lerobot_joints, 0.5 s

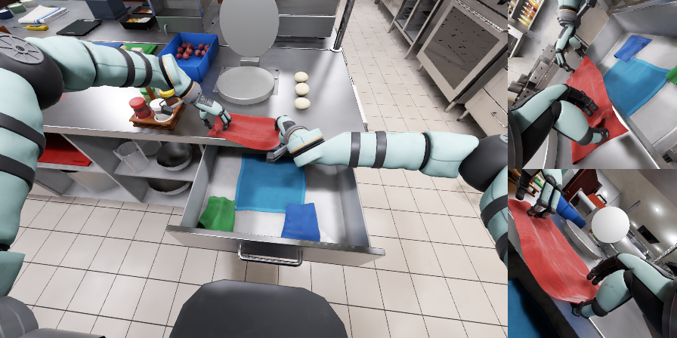R joints 82 42 -84 102 32 -71 112, 596 -23 883, 40 11 -91, 88 22 42, 43, tips 12 7 105, 18 62 105, 4 62 105. L joints 106 46 -127 61 -19 58 65, 617 181 884, 9 1 -100, -2 100 0, 33, tips 13 -16 104, 18 -63 105, 3 -62 105. Torso joints 213. Base. Head 6 46. Camera 157 9 1324, 57 7 -82, 10 -100 -2
{"right_j1.pos": 81.7, "right_j2.pos": 41.6, "right_j3.pos": -84.2, "right_j4.pos": 102.1, "right_j5.pos": 31.7, "right_j6.pos": -71.5, "right_j7.pos": 112.1, "right_grip.pos": 53, "right_thumb_x.pos": 12.0, "right_thumb_y.pos": 6.7, "right_thumb_z.pos": 104.9, "right_index_x.pos": 18.0, "right_index_y.pos": 62.3, "right_index_z.pos": 105.0, "right_middle_x.pos": 3.5, "right_middle_y.pos": 62.4, "right_middle_z.pos": 105.1, "left_j1.pos": 106.2, "left_j2.pos": 46.3, "left_j3.pos": -126.8, "left_j4.pos": 60.6, "left_j5.pos": -19.4, "left_j6.pos": 58.5, "left_j7.pos": 64.9, "left_grip.pos": 42, "left_thumb_x.pos": 12.7, "left_thumb_y.pos": -16.5, "left_thumb_z.pos": 104.3, "left_index_x.pos": 18.0, "left_index_y.pos": -62.8, "left_index_z.pos": 105.0, "left_middle_x.pos": 3.3, "left_middle_y.pos": -62.4, "left_middle_z.pos": 105.1, "t1.pos": 213.1, "forward.pos": 0.0, "left.pos": 0.0, "turn_left.pos": 0.0, "pan.pos": 5.6, "tilt.pos": 45.8}

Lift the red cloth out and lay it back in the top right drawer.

{"right_j1.pos": 88.5, "right_j2.pos": 46.4, "right_j3.pos": -87.3, "right_j4.pos": 104.0, "right_j5.pos": 36.7, "right_j6.pos": -61.5, "right_j7.pos": 98.7, "right_grip.pos": 43, "right_thumb_x.pos": 13.2, "right_thumb_y.pos": 15.6, "right_thumb_z.pos": 103.9, "right_index_x.pos": 17.9, "right_index_y.pos": 62.6, "right_index_z.pos": 105.0, "right_middle_x.pos": 3.5, "right_middle_y.pos": 62.7, "right_middle_z.pos": 105.1, "left_j1.pos": 111.1, "left_j2.pos": 48.2, "left_j3.pos": -127.0, "left_j4.pos": 67.1, "left_j5.pos": -19.2, "left_j6.pos": 54.6, "left_j7.pos": 68.6, "left_grip.pos": 42, "left_thumb_x.pos": 12.8, "left_thumb_y.pos": -16.0, "left_thumb_z.pos": 104.3, "left_index_x.pos": 18.0, "left_index_y.pos": -63.0, "left_index_z.pos": 105.0, "left_middle_x.pos": 3.3, "left_middle_y.pos": -62.2, "left_middle_z.pos": 105.1, "t1.pos": 214.3, "forward.pos": -0.1, "left.pos": 0.0, "turn_left.pos": 0.0, "pan.pos": 5.7, "tilt.pos": 45.8}
